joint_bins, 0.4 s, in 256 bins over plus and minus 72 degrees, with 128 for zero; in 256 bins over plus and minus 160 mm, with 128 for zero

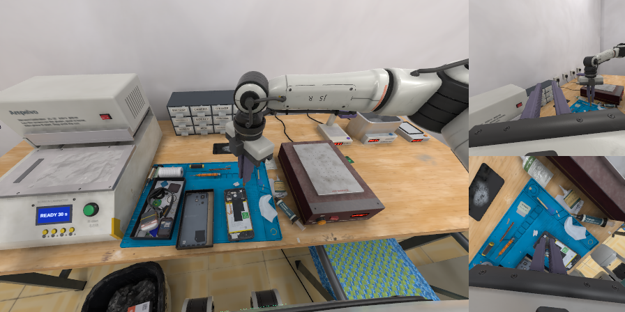R joints 99 24 -98 100 -82 85 135, 435 -63 95, 0 0 -100, -86 -50 0, 9. L joints 58 129 -71 126 29 47 -114, 377 345 355, 73 -68 1, -68 -73 0, 24. Torso joints 260. Base. Head -5 46. Camera 150 -7 480, 70 -6 -72, -9 -100 0

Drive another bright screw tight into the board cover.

126 128 130 127 127 130 38 0 128 128 128 128 128 128 128 48 127 128 128 128 128 128
